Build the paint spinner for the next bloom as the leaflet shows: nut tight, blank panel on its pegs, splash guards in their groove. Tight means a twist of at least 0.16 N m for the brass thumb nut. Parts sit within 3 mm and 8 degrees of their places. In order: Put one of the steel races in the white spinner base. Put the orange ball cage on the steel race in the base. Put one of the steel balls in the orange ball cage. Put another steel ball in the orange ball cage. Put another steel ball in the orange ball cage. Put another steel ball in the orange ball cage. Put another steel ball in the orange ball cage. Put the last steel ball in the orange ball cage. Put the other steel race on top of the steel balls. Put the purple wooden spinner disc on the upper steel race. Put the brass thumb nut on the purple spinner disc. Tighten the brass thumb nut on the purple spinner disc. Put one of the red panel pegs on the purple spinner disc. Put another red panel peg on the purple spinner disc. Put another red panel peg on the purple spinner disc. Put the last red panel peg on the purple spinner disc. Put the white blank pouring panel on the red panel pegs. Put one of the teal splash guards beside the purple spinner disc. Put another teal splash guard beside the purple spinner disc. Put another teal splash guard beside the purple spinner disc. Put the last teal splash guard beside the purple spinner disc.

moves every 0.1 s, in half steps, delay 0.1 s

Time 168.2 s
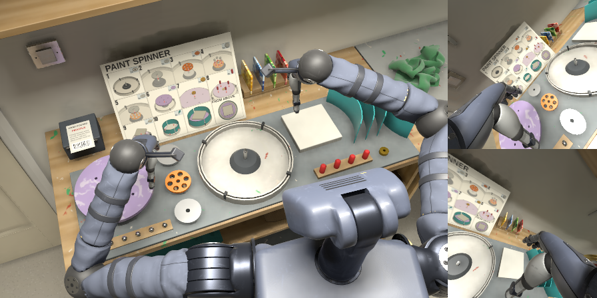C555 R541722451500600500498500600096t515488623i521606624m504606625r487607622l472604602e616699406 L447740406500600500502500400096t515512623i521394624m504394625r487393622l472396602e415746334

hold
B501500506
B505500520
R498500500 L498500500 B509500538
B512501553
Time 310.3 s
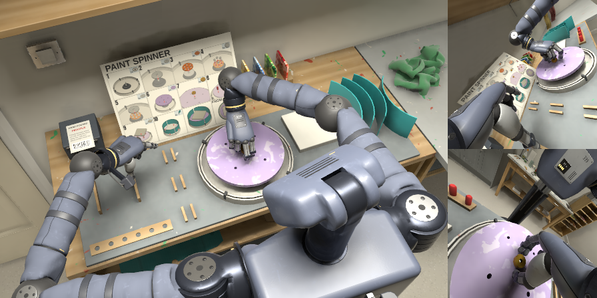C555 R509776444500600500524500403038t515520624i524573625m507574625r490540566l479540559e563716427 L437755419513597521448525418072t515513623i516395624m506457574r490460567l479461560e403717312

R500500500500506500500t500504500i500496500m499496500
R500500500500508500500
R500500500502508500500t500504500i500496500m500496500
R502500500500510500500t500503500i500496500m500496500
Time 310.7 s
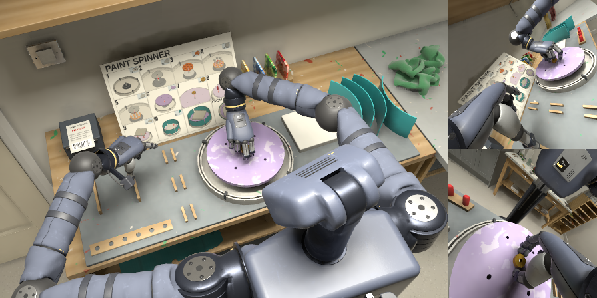C555 R509776444500600500520500402032t515523624i524570625m506570625r490540566l479540559e565716428 L437755419513597521448525418072t515513623i516395624m506457574r490460567l479461560e403717312

R502498500500518500500t500503500i500496500m500496500e515494508
R502500500500548500500t500503500i500496500m500496500
R502500500500582500500t500503500i500496500m500496500
R504500501500602500500t500499500i500501500m500496500e608498523
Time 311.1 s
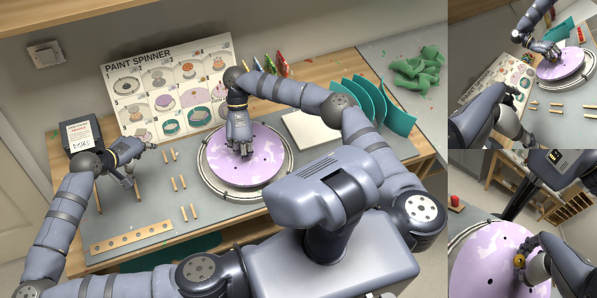C555 R509776444501600500494500400025t515526624i524566625m506566625r490540566l479540559e574716430 L437755418513597521448525418072t515513623i516395624m506457574r490460567l479461560e403717312

R504500501500606502500t501502500i499499500m500499500
R502498500500606502500t501508498i499497499m500497498r500500499l500500499e613484508
R501500502500604500500t501513497i499493498m500494497r500500497l500500497
R501498502500602500500t501513496i499493498m500493497
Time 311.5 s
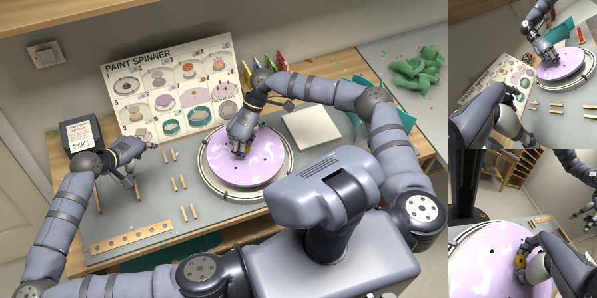C555 R509776444501600500427501432023t514527624i524566625m506565625r490540565l479540559e597713433 L437755418513597521448525418072t515513623i516395624m506457574r490460567l479461560e403718312

R502498500501598502500t502513497i499492498r500500497e565448493
R500498500501582504500r500500497l501501498e537432492
R500498500501564502500t503512497l501501498
R500498500500554500500t503510498i498493499m500495499r500500497l501501498e488422491
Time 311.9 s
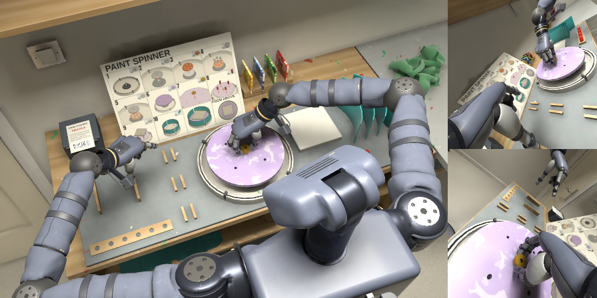C555 R509776444500600500401500485022t514529624i524565625m506565625r490540562l479540556e605704431 L437755419513597521448525418072t515513623i516395624m506457574r490460567l479461560e403717312

R500498500500552500500t503508498i499495498m500496499r500501497l500500498
R500498500500550500500l500500498e466422486
R502500499500548500500i499495498r500501498l500500498e479458491
R502500499500546500500r500501498l500501498e500502500
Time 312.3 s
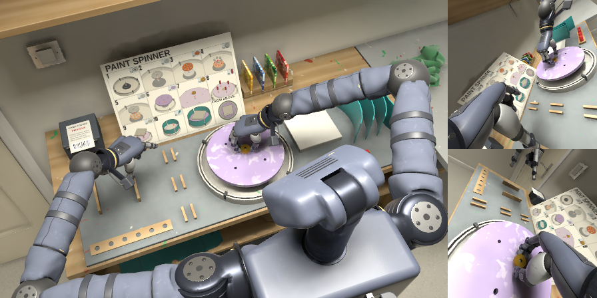C555 R509776444500600500403500523022t515528624i524565625m507565625r490541558l479541553e601688429 L437755419513597521448525418072t515513623i516395624m506457574r490460567l479461560e403717312

R500500498500546500500e515534508
R500500498500554500500t503511497i499493498m499495498r500501499e518556512
R502500499500576500500t503512497i499492498m499494498r499501499
R500500500500596500500
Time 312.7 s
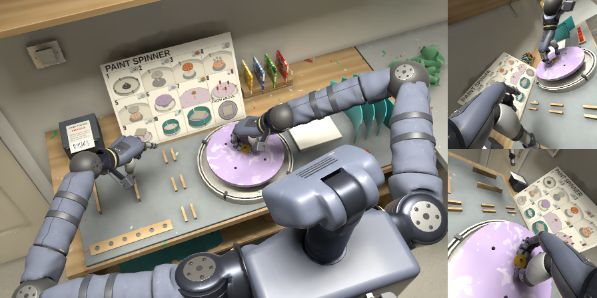C555 R509776444500600500417500555022t514528624i524566625m506565625r490542557l478541551e602693430 L437755419513597521448525418072t515513623i516395624m506457574r490460567l479461560e403717312

R498498500500604500500i498491498r500501499
R500498498500606500500e419510504
R500500500500606498500
R500500498500606498500
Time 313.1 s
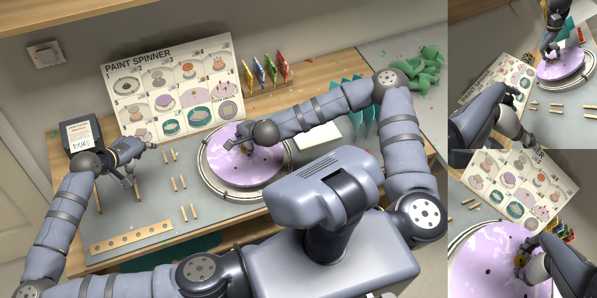C555 R509776444499600500474500597021t515528624i524565625m506564625r490543556l478542551e591698432 L437755419513597521448525418072t515513623i516395624m506457574r490460567l479461560e403717312

R500498498499606498500e412520490
R500500498499606498500e413512484
R499500498499604498500
R499498498499604498500e434530483
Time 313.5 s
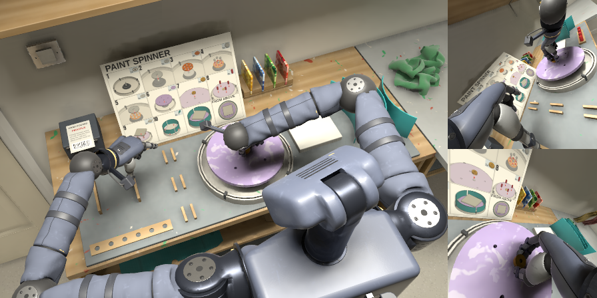C555 R509776444499600500549500587021t514528624i524565625m506564625r490543556l478542551e573702430 L437755419513597521448525418072t515513623i516395624m506457574r490460567l479461560e403718312

R499498498498606500500
R499500498498596500500e456552486 Le500498500
R500500498499562498500
R500500498496532499500
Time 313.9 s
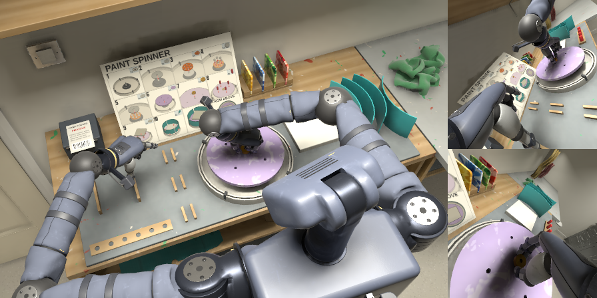C555 R509776444499600501595500532021t514528624i524565625m506564625r490543556l478542551e561710426 L437755419513597521448525418072t515513623i516395624m506457574r490460567l479461560e403718312

R500500498498520500500i499493498m501496499
R500498498498518500500t503508498i499494498m501498499
R500498498500518500500
R500500500500518500500m500497499e493494496
